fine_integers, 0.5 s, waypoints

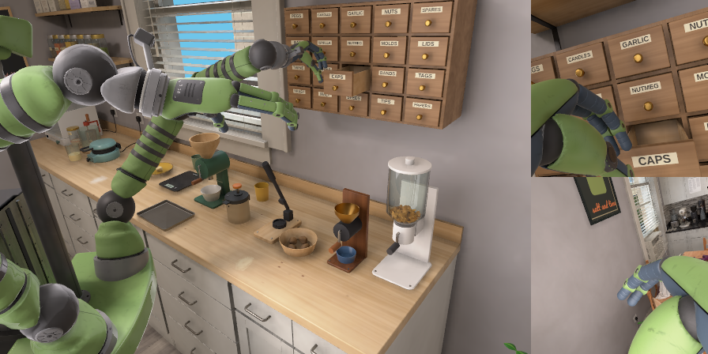R 549 -302 712, 55 57 -62, 81 -56 20, 118, tips 15 -28 141, 23 110 144, 6 110 144. L 766 345 672, 62 35 -70, -30 -72 -63, 38, tips 15 -15 146, 24 -68 144, 7 -68 144. Camera 555 -899 888, 1 91 -41, 100 -4 -7
54911,-30219,71194,-22677,-13271,-12317,11810,1508,-2774,14082,2315,11016,14384,617,11043,14375,76612,34463,67176,-23797,6848,-7332,3813,1548,-1454,14645,2357,-6766,14441,663,-6768,14388

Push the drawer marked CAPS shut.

54929,-30213,71196,-22679,-13274,-12333,11810,1507,-2774,14083,2316,11015,14384,617,11042,14376,77546,35514,62604,-20457,7918,-5014,3802,1522,-1323,14618,2355,-6771,14438,622,-6817,14439
